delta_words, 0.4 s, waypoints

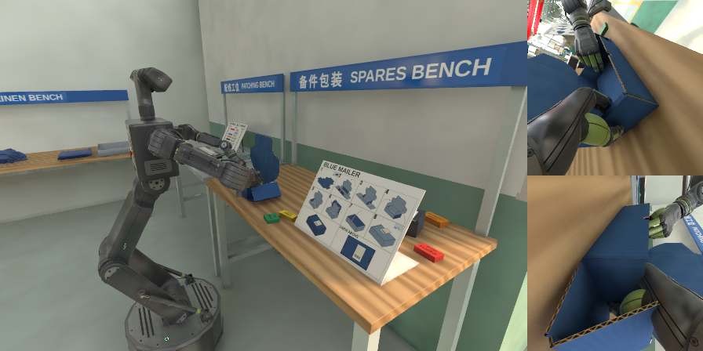R -13 519 1298, 60 72 35, -46 -5 89, 0, tips 14 39 123, 22 51 124, 5 52 124, -10 43 56, -22 42 51. L -151 500 1512, 30 95 12, -47 4 88, 5, tips 15 -39 124, 23 -59 124, 6 -59 124, -10 -44 56, -22 -41 51. Base. Camera 543, -1 31 95, 100 3 0

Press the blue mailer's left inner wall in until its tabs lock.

R right 2 down 7 near 2 tipaway 0t506528486i498489495m500486492r500499501l500500500 L up 3 tipnear 1 close 5t502485494i499504499m500504498r500501500l500500501 B500500500
